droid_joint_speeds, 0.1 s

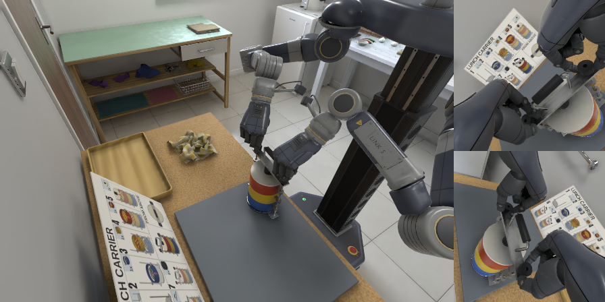R joints 55 68 -82 119 64 -72 16, 423 -106 209, 0 0 -100, 73 69 0, 11, tips 15 26 125, 15 60 126, 6 44 67, -10 42 59, -22 41 54. L joints 21 62 -76 116 31 -102 62, 426 22 209, 1 5 -100, -98 20 0, 0, tips 9 -31 125, 26 -47 125, 7 -45 70, -10 -41 63, -22 -41 56. Torso joints 579. Base. Camera 782 318 707, -37 -62 -69, -87 49 2

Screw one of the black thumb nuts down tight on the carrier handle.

[0.01, 0.00, 0.00, 0.01, 0.00, 0.00, -0.01, 1.00, 0.000, 0.000, 0.000, 0.000, 0.000, 0.000, 0.000, 0.000, 0.000, 0.000, 0.000, 0.000, 0.000, 0.000, 0.000, -0.01, 0.00, 0.00, 0.00, 0.00, -0.01, 0.01, 0.90, 0.048, 0.014, -0.004, -0.042, -0.013, -0.006, 0.000, 0.000, 0.000, 0.000, 0.000, 0.000, 0.000, 0.000, 0.000, 0.000, 0.000, 0.000, 0.00]
